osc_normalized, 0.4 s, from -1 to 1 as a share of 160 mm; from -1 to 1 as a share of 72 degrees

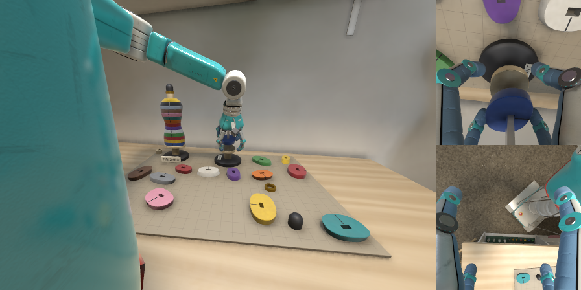R 312 -221 439, -28 -20 -94, -9 98 -19, 126, tips 0 -73 123, 72 0 123, 0 72 123, -72 0 123. L 464 488 95, 17 29 -94, -96 -19 -23, 74, tips 0 43 123, 43 0 123, 0 -44 123, -44 0 123. Base. Head 56 18. Camera 130 77 262, 54 78 -31, 82 -57 0

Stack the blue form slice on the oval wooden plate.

[0.000, 0.000, 0.000, 0.000, 0.000, 0.000, -1.00, 0.000, 0.000, 0.000, 0.000, 0.000, 0.000, 0.000, 0.000, 0.000, 0.000, 0.000, 0.000, -0.002, -0.002, -0.136, -0.011, 0.000, 0.000, 0.06, 0.000, 0.000, 0.000, 0.000, 0.000, 0.000, 0.000, 0.008, -0.001, 0.006, 0.000, -0.005, 0.000, 0.000, 0.000, 0.000, 0.000]
